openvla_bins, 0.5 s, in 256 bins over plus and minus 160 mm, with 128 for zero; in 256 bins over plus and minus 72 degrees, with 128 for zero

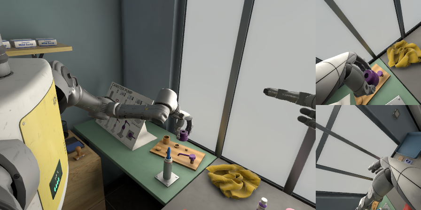R 276 -12 409, -29 -32 90, 87 31 39, 104, tips 9 -10 133, 25 112 135, 7 113 135, -11 113 131. L 119 141 949, -2 91 42, -74 27 -62, 43, tips 14 -21 134, 25 -80 135, 6 -80 135, -11 -47 60. Base. Camera 1598, 4 -91 -41

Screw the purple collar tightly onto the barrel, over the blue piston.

128 128 128 128 128 128 255 128 128 128 128 128 128 128 128 128 128 128 128 85 140 102 129 113 121 68 127 128 129 128 128 128 128 128 128 128 128 128 128 128 128
